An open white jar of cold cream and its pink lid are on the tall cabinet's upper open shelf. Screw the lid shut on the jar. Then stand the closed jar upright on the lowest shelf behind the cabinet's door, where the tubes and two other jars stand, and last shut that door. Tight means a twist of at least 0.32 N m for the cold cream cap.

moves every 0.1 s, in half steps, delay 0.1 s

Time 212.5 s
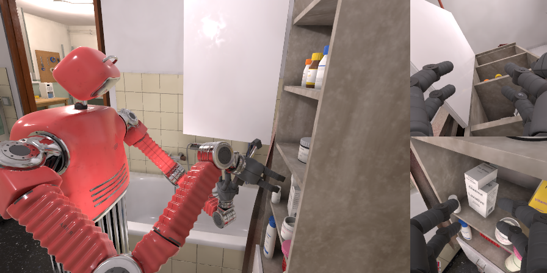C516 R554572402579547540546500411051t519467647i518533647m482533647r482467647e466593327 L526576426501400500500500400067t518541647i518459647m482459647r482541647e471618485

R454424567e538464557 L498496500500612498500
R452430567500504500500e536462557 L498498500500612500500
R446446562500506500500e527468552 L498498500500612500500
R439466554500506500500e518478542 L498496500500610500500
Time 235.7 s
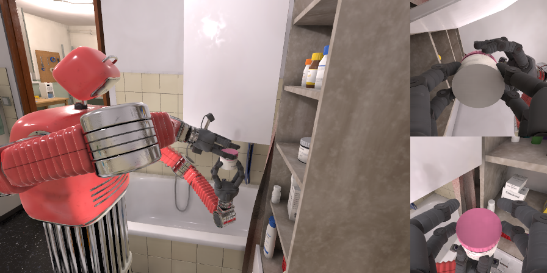C516 R526561426586538535538500407049t519468647i518532646m482536647r482464647e471523325 L526576426500400500400500492042t519528646i518471646m482471646r482529646e478610489

L498496500500394500500i503549473m503550472r503451473
L498496500500386500500i503549473m503550473r503451473e483518494
L498496500500386500500i503549473m503550472r503451473
L498496500500388500500i503549473m503550472r503451473
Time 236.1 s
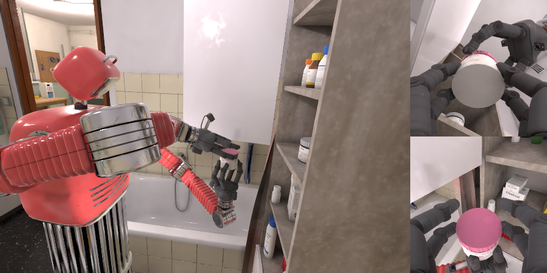C516 R526561426586538535538500407049t519468647i518532646m482536647r482464647e471523325 L526576426500400500434500425042t519528646i518471646m482471646r482529646e475614487

L498496500500388500500i503549473m503550472r503451473
L498496500500388500500i503549473m503550472r503451473e483520490
L498496500500388500500t499467486i503549473m503550472r503451473
L498496502500384500500i503549473m503550472r503451473
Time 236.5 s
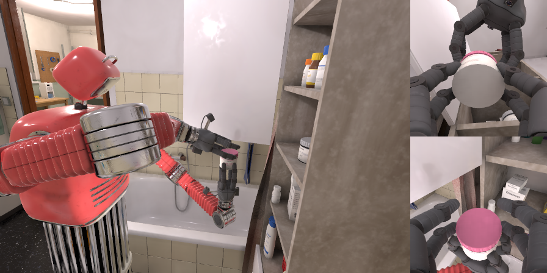C516 R526561426586538535538500407049t519468647i518532646m482536647r482464647e471523325 L526576426500400500520500402042t519528646i518471646m482471646r482529646e470619484

L498494500500384500500i503549473m503550472r503451473
L498494500500388500500i503549473m503550472r503451473
L498496500500386500500i503549473m503550472r503451473e478516482
L498496502500386500500i503549473m503550472r503451473
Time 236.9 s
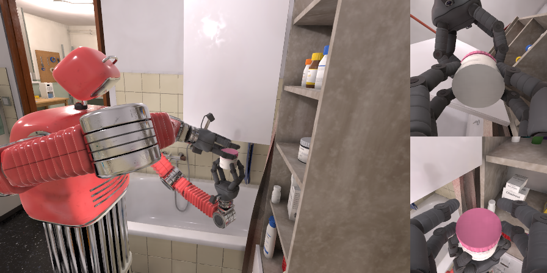C516 R526561426586538535538500407049t519468647i518532646m482536647r482463647e471523325 L526575426500400500586500449042t519528646i518471646m482471646r482529646e465624480

L498496502500388500500i503549473m503550472r503451473
L498496500500386500500i503549473m503550472r503451473
L498496500500386500500i503549473m503550472r503451473
L498496500500384500500i503549473m503550472r503451473e475514472
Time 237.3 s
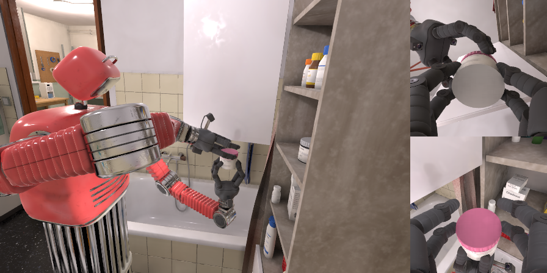C516 R526561426586538535538500407049t519468647i518532646m482536647r482463647e471523325 L526575426500400500598499519042t519528646i518471646m482470646r482529646e461626476

L498494502498390500500i503549473m503550472r503451473
L498494500498398500500i503549473m503550472r503451473
L496496500500404500500i503549473m503550472r503451473
L496496500500414500500i503549473m503550472r503451473
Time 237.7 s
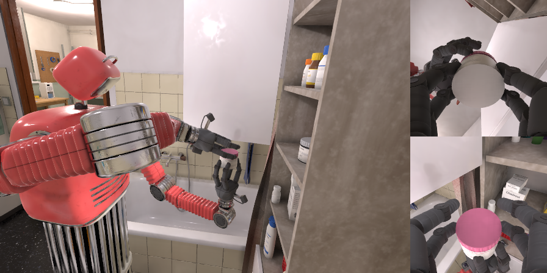C516 R526561426586538535538500407049t519468647i518532646m482536647r482463647e471523325 L526575426500400500556500583042t519528646i518471646m482470646r482529646e456629469

L498496502498428500500i503549473m503550472r503451473
L498496500498442500500i503549473m503550472r503451472e492502483
L498496500500456500500i503549473m503550472r503451472
L498496500500468500500i503549473m503550472r503451472
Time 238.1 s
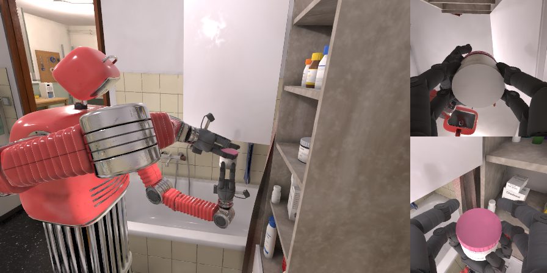C516 R526561426585538536538500408049t519468647i518532646m482536647r482464647e471523325 L526575426500400500510500599042t519528646i518470646m482471646r482529646e452630464

L498494500500482498500i503550473m503550472r503451472
L498496500500492498500i503550473m503550472r503451472
Li503550473m503549472r503451472
Li504550473m503549472r503451472
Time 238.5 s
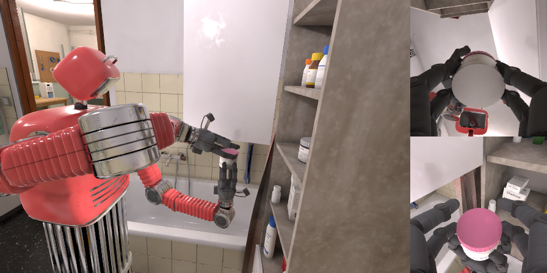C516 R526561426585538536539500408049t519468647i518532646m482537647r482464646e470523325 L526575426500400499500499600042t519528646i518470646m482471646r482529646e452630463

Lt499471489i503544479m503544478r503456478
L496496500498496500500t499487496i502520494m502520494r502480494
Lt500501500i500500501m500500501r500500501
hold
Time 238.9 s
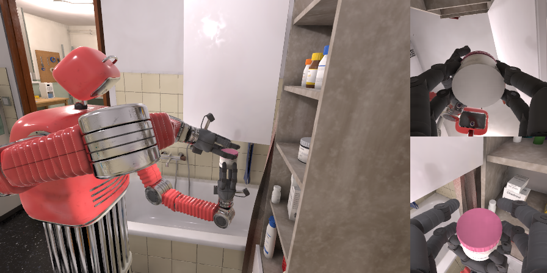C516 R526561426585538536539500408049t519468647i518532646m482537647r482464646e470523325 L526575426500400499500499600043t519529646i518470646m482470646r482530646e452630463

Lt500501500i500501500m500499500r500500499
Li500501499r500500499
Lt500502500i500500499m500499499r500501499
Lt500506500i500496500m500495500r500505500
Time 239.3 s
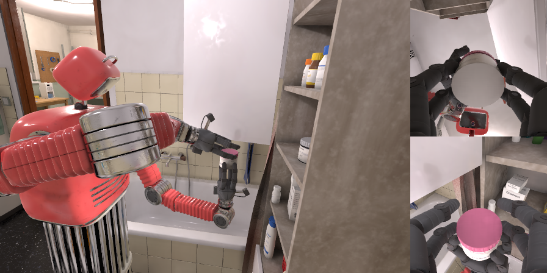C516 R526561426586538535538500408049t519468647i518532646m482537647r482464646e471523325 L526575426500400500499500600048t519531646i518467646m482468646r482532646e452630462

Lt499511500i500492500m500490500r500510500
Li500490500
Li500494500m500495500r500505500
Lt500502501i500498501r500502501
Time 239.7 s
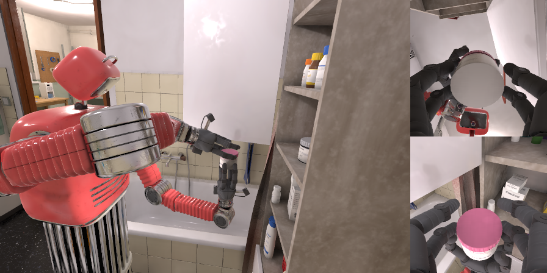C516 R526561426586538535538500407049t519468647i518532646m482537647r482464646e471523325 L526575426500400500499500600068t518541646i518458646m482459646r482541646e452630462

Lt500500501
R498484500 Li500501500
R498468500
R501454492500504498500 L498502500
